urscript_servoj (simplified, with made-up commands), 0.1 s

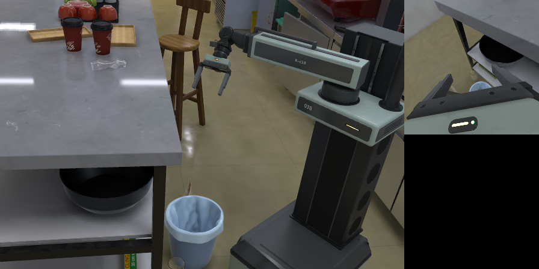R joints 78 9 44 -96 -97, 325 -453 1003, 65 25 -72, 36 -93 0, 110. Torso joints 687. Camera 1538 713 1787, -62 -60 -52, -73 68 8
servoj([1.3627, 0.009, 0.7627, -1.6830, -1.6900])
rq_move(0)
set_torso([0.687])

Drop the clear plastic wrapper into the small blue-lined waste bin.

servoj([1.3563, 0.008, 0.7448, -1.6770, -1.6874])
set_torso([0.708])
